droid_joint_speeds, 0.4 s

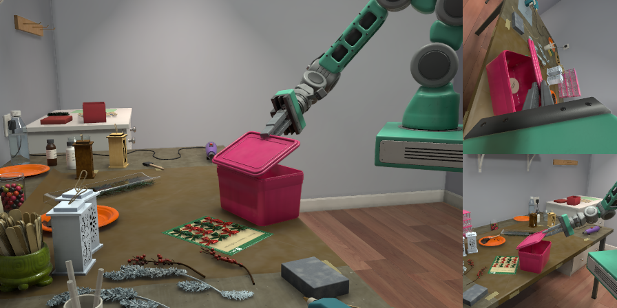R joints -1 -17 77 87 -63 4 -136, 422 307 933, 18 89 -41, 24 37 90, 8. Torso joints 512. Camera 59 1365 1109, 39 -90 -19, -92 -40 -1

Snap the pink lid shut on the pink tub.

[0.06, 0.07, 0.07, -0.03, -0.06, -0.03, -0.11, 0.73, 0.000]
